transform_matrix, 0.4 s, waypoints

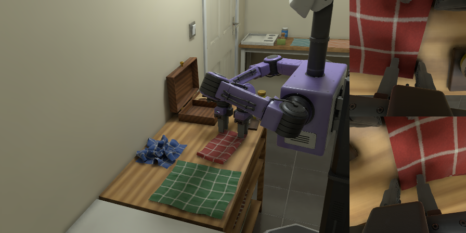R 457 -78 819, -1 3 -100, 7 100 3, 30. L 352 -70 819, 1 2 -100, -7 -100 -2, 31. Base. Camera -167 1277 1642, 50 -74 -45, -85 -53 -7
right matrix: -0.998 0.069 -0.009 0.457 0.069 0.997 0.033 -0.078 0.011 0.032 -0.999 0.819; gripper: 0.030
left matrix: 0.997 -0.071 0.015 0.352 -0.072 -0.997 0.024 -0.070 0.013 -0.025 -1.000 0.819; gripper: 0.031
base: 0.000 0.000 0.000

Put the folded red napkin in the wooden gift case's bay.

right matrix: -0.998 0.069 -0.009 0.457 0.069 0.997 0.033 -0.078 0.011 0.032 -0.999 0.810
left matrix: 0.998 -0.068 0.015 0.352 -0.069 -0.997 0.024 -0.071 0.013 -0.025 -1.000 0.811
